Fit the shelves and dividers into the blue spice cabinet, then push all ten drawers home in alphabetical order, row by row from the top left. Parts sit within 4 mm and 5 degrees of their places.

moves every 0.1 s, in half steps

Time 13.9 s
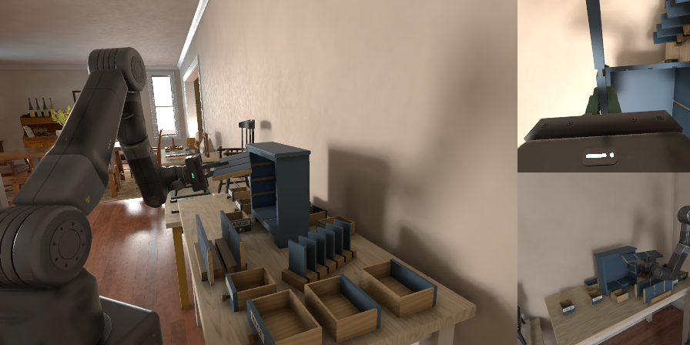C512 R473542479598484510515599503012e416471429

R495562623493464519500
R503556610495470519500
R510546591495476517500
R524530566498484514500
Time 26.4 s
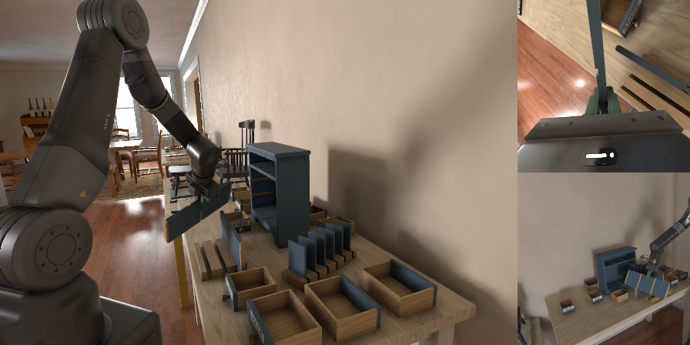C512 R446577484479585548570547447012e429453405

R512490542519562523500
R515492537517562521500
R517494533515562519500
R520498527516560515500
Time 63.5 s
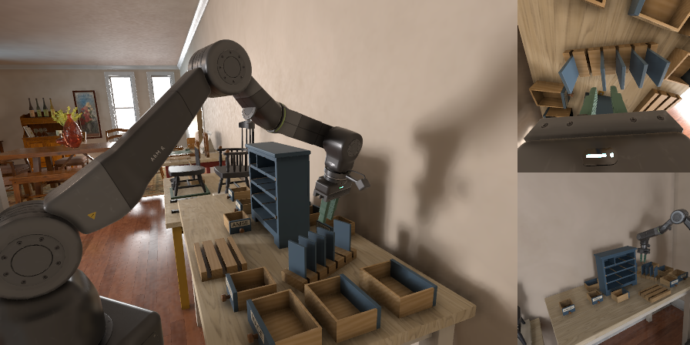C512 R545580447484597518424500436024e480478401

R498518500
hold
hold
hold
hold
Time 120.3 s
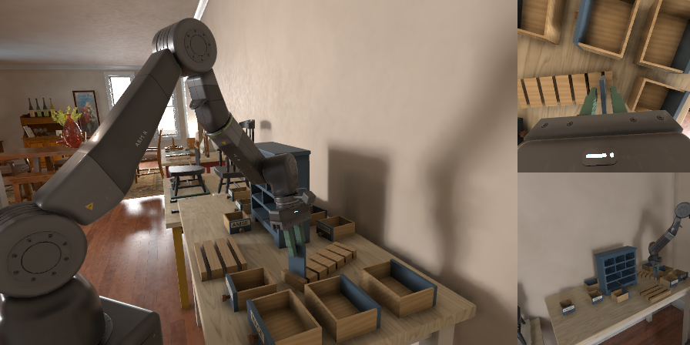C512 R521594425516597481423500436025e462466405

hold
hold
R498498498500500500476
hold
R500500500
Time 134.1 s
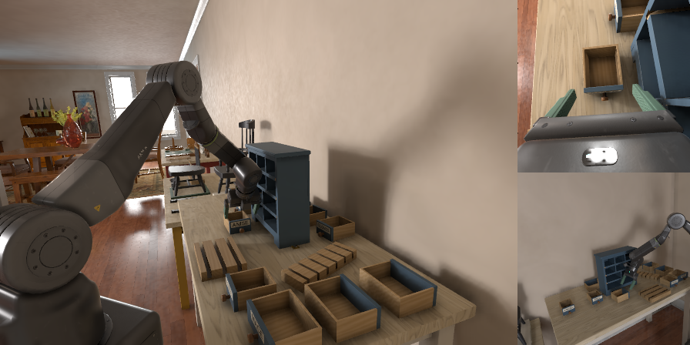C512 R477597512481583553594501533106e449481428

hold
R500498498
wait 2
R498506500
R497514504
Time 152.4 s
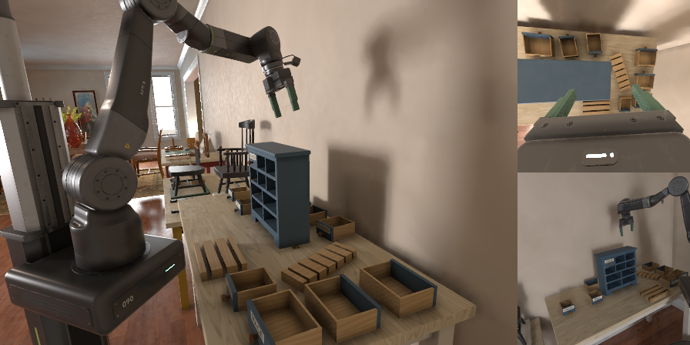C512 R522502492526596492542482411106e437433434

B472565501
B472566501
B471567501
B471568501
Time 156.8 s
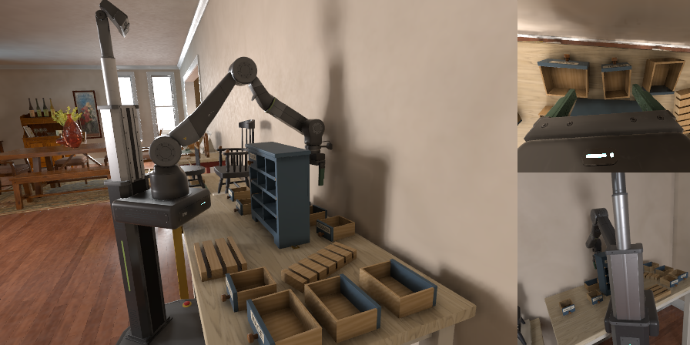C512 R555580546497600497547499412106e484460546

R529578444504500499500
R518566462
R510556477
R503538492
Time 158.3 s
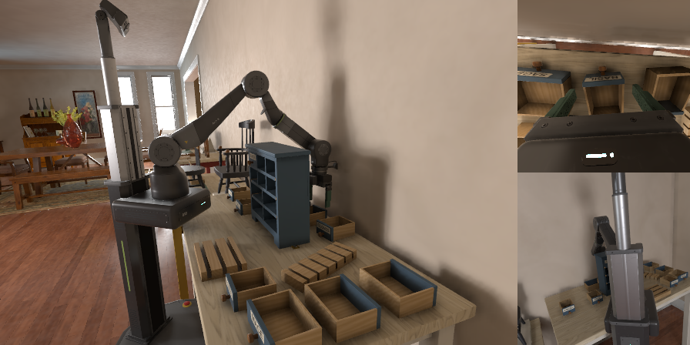C512 R558599539497600499547500412106e496474543

R496546499
R498542500
R498532500
R498518500
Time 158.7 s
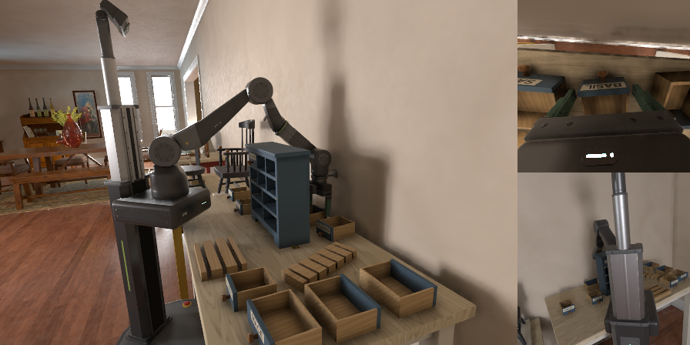C512 R558608539497600499547501411106e499480543

hold
R498500498
R498498498500500500460
R498498500500500500460
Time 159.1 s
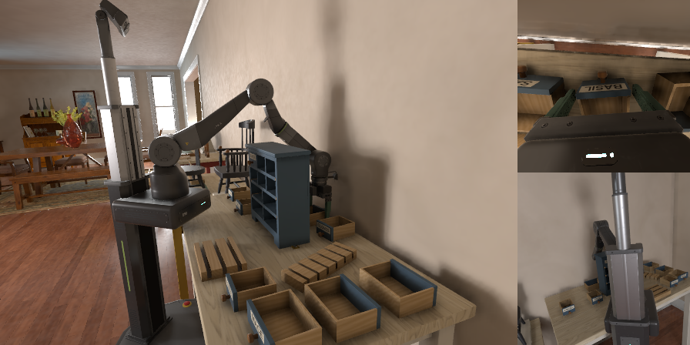C512 R558610539497600499547501411106e500481543

R498498500500500500460
hold
hold
R498498500500500498460
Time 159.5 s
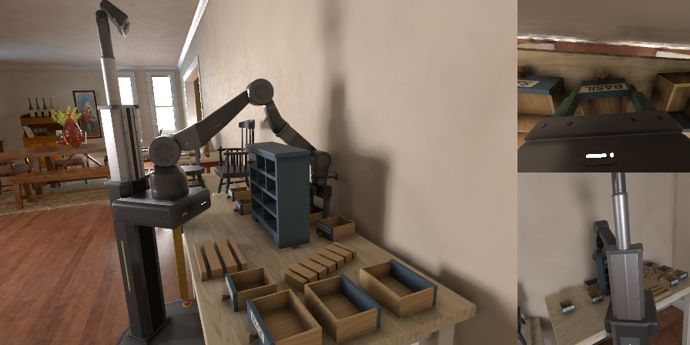C512 R558610539497600499547501411088e500481544

R498498500500500498490
R498498500500500500490
R498498500500500500490
hold
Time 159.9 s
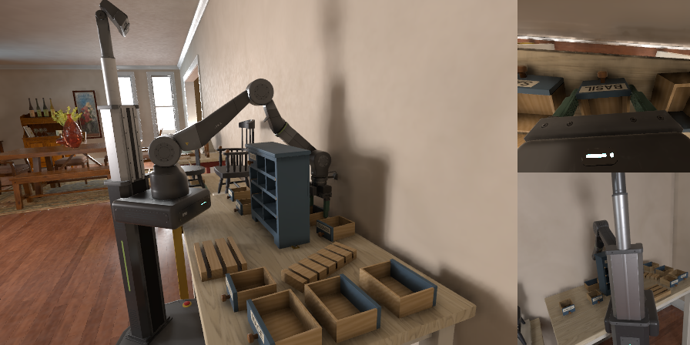C512 R558610539497600499547500412088e500481544

R498498498
hold
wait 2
R498486500
R498472502
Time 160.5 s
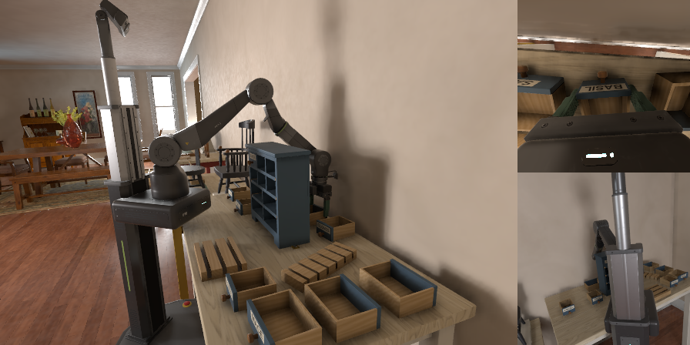C512 R558608539497600499547500411088e499480543

R495450507500492500500
R490432515500482500500
R481410529500464500500
R471400546500446500500
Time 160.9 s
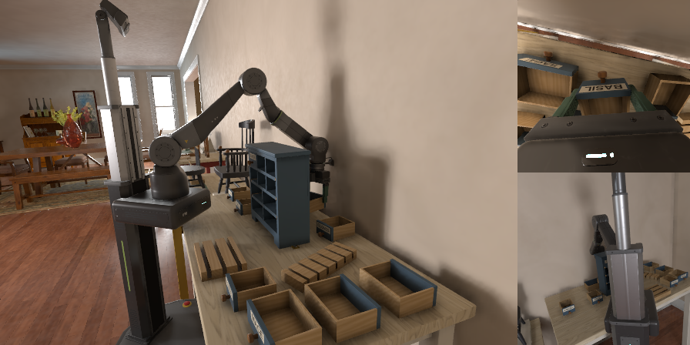C512 R557595543498600499559500419088e493470545

R464394559500434500500
R460394563500430500500
R456392562500430500500
R450392559500432500500
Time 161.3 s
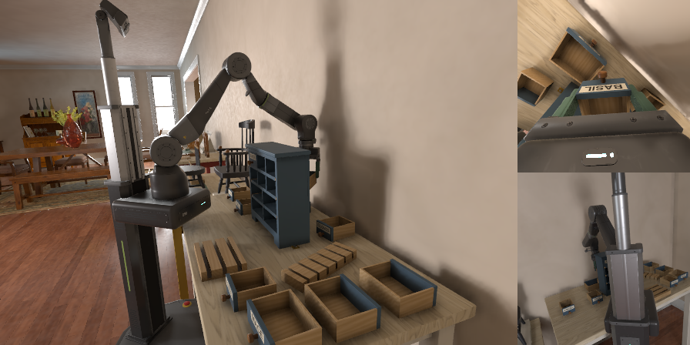C512 R547570557499600497593500464088e478455549

R446392558500434500500
R442394558500438500500
R443394556500440500500
R441394554500440498500
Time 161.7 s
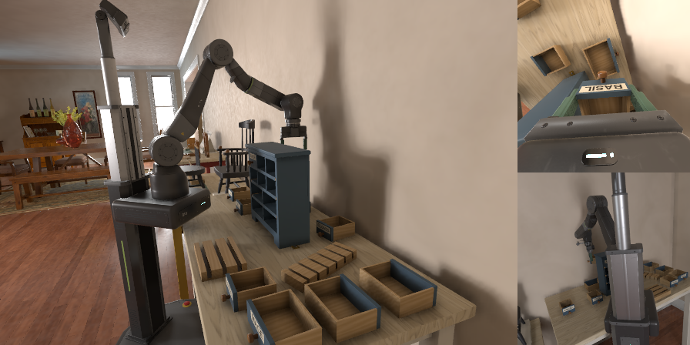C512 R537550568501600497600499504088e460442550

R439394551501442496500
R436394549501446496500
R430396546500452498500
R425400541498460498500
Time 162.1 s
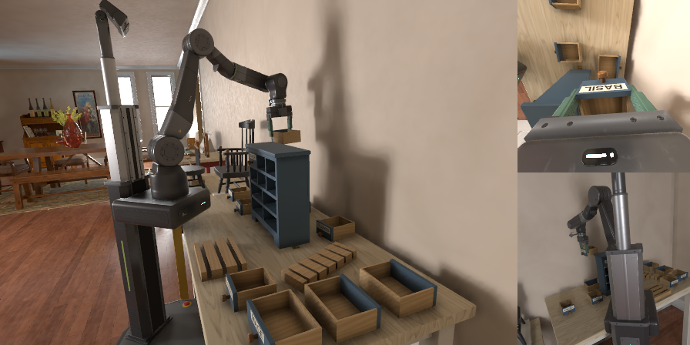C512 R521525580505600498589496546088e442433547

R416404535498470502500
R407410528499480504500
R409418522501488506500
R416428519499492506500
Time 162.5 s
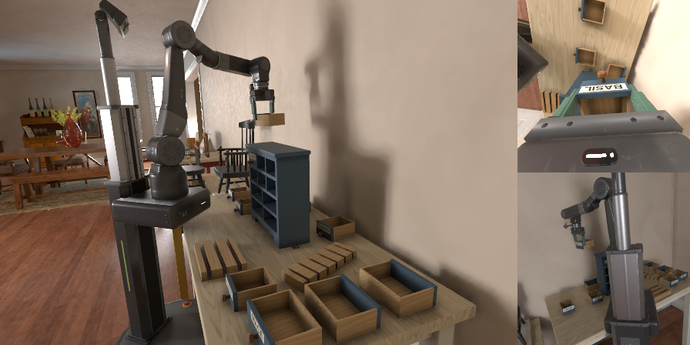C512 R502507586503600498581498559088e426427541

R433442516499494504500
R446456512501498504500
R463470506502500502500
R477482503
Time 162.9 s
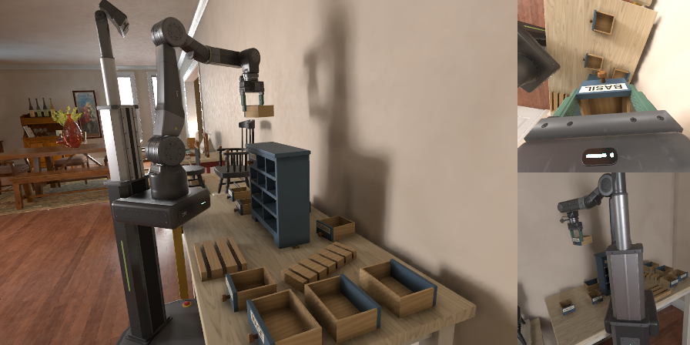C512 R492498589502600499580500560088e418425536

R490492500
R498496500500500502500
hold
hold
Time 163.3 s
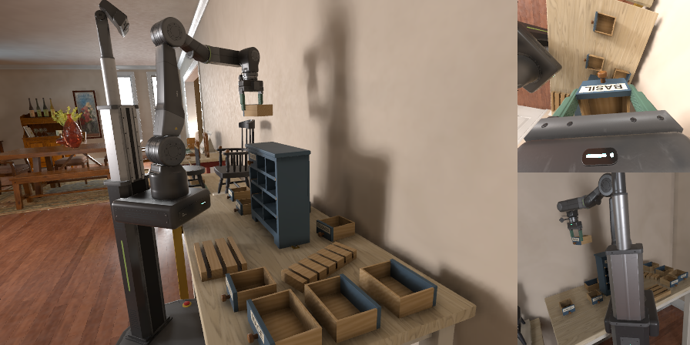C512 R491498589501600498580500560088e418425536

hold
hold
R499500496
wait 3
B501498500
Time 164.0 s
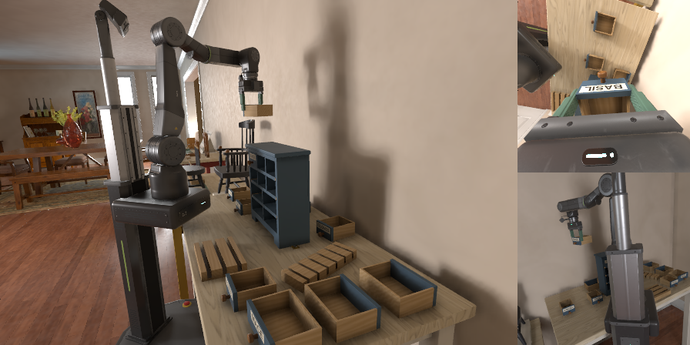C512 R491498589501600498580500560088e417425536

B504492500
B508483500
B512474500
B516465500
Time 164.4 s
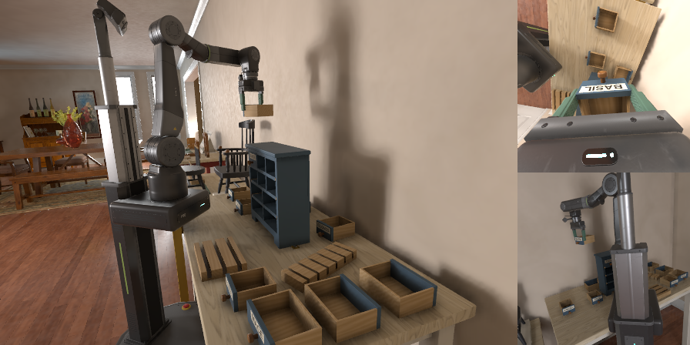C512 R492498582501600498580500560088e418425528

B519458500
B522452500
B524447500
B526442500
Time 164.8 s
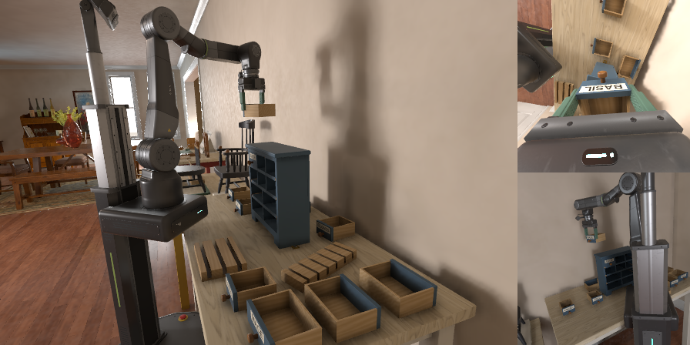C512 R493498560501600498580500560088e419425506

R501498496 B528439500
B529437500
B529437500
B529438500
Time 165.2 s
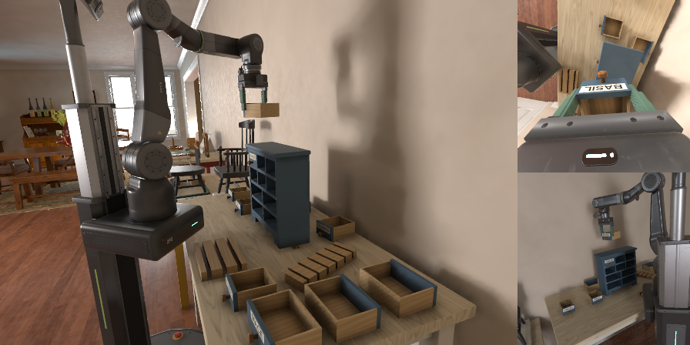C512 R495498530501600498580500560088e421425477

B528440500
B526443500
B523448500
B521454500
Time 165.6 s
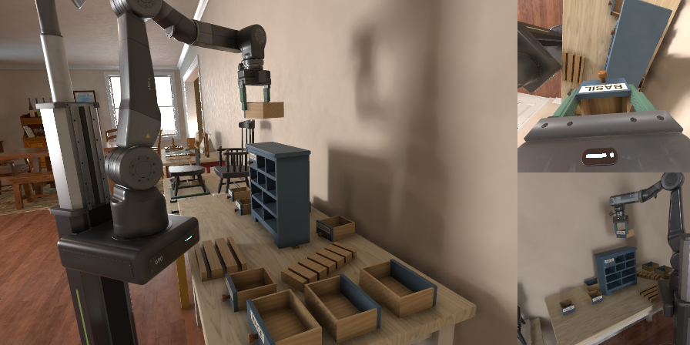C512 R497498503501600499580500560088e423425450

B518460500
B515468500
B511477500
B507486500
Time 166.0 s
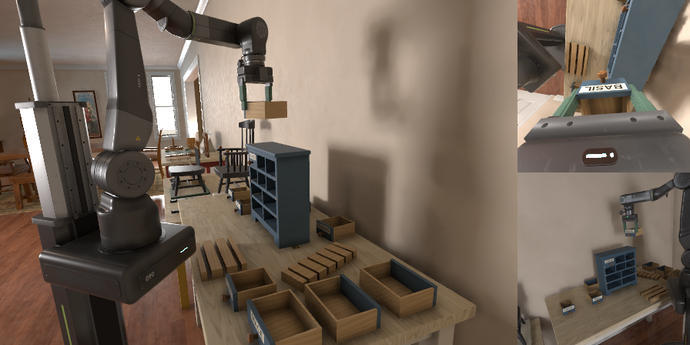C512 R498498488501600499580500560088e424425434

hold
hold
hold
R490506502500494500500 B500499500
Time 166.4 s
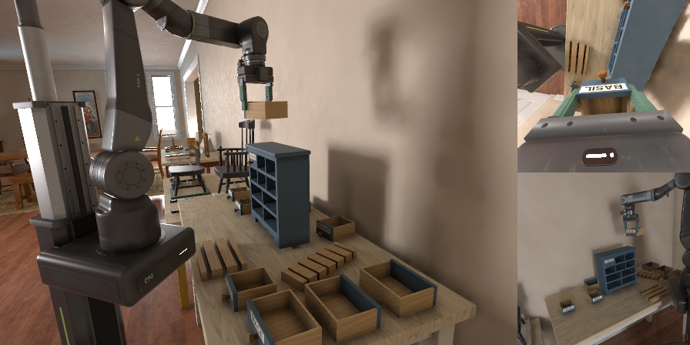C512 R498498487501600498580500560088e424425433

R477516503500488500500
R456534507500476502500
R439550515499464504500
R422568522499452504500
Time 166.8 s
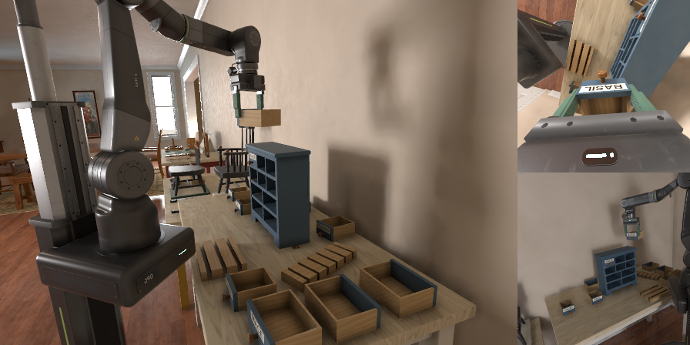C512 R490505488500600498568502573088e421425431

R409582526499442504500
R411592529499436504500
R420598530501432504500
R440600533504432501500
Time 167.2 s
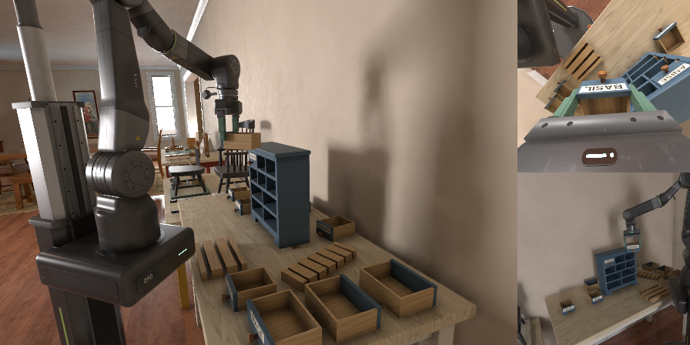C512 R471524495498600497528504596088e419425433

R458596534507434497500
R479582533505440495500
R495566530505450495500
R516546525503466496500
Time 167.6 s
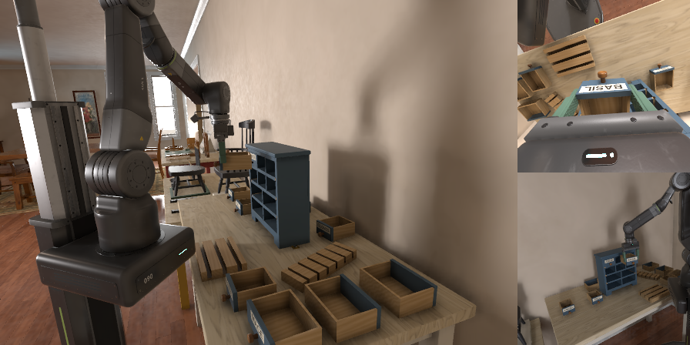C512 R465543502502600500484501599088e422427443

R527528518503480496500
R528510513
R523500506
R514496500500502500500
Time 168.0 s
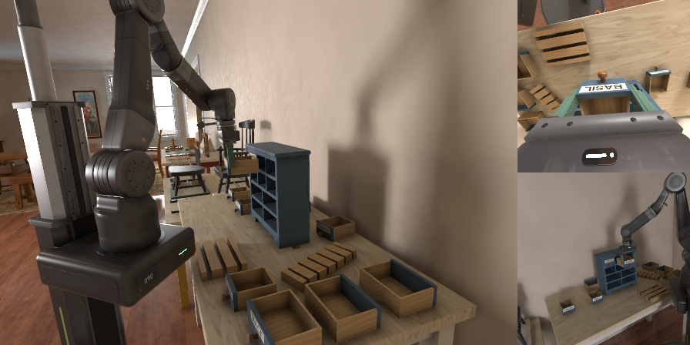C512 R471546506504600501475500597088e425428449

hold
hold
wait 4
R502498500
hold
